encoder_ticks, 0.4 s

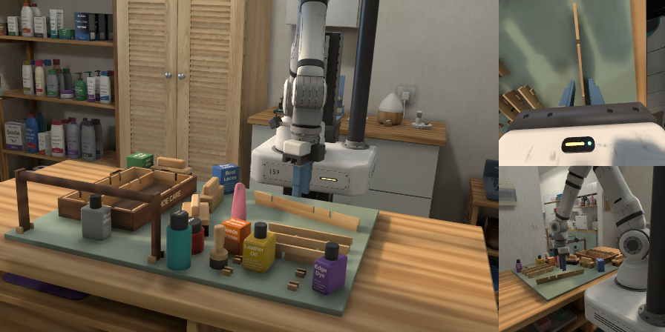R joints -14 19 132 0 29 121, 428 92 74, 0 0 -100, -96 29 0, 25. Torso joints 527. Base. Camera 1525 320 440, -92 -30 -27, -32 95 5
1887,2264,3548,2043,2379,3426,25,527,0,0,2048

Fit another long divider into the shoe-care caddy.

1874,2281,3539,2052,2370,3432,25,527,0,0,2048
